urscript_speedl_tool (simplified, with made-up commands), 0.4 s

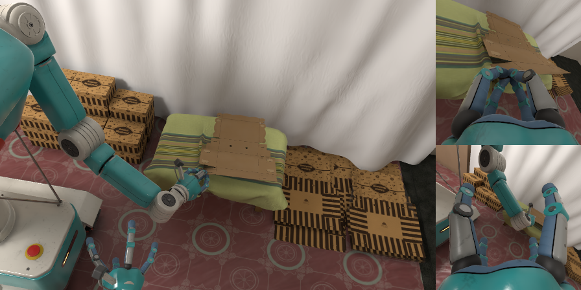R -153 818 358, -17 15 97, 93 35 11, 126, tips 0 -73 123, 72 0 123, 0 72 123, -72 0 123. L 27 1006 685, 51 37 78, 42 -90 15, 0, tips 0 8 124, 9 0 122, 0 -6 121, -9 0 125. Camera 1263, 6 78 63, 100 -7 0

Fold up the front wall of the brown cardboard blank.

right: speedl(in_tool([0.000, 0.000, 0.000, 0.00, 0.00, 0.00]), a=5)
right: rq_move(0)
right: set_thumb([0.000, 0.000, 0.000])
right: set_index([0.000, 0.000, 0.000])
right: set_middle([0.000, 0.000, 0.000])
right: set_ring([0.000, 0.000, 0.000])
left: speedl(in_tool([-0.007, 0.006, 0.011, -0.14, 0.13, -0.54]), a=5)
left: rq_move(255)
left: set_thumb([0.000, 0.000, 0.000])
left: set_index([0.000, 0.000, 0.000])
left: set_middle([0.000, 0.000, 0.000])
left: set_ring([0.000, 0.000, 0.000])
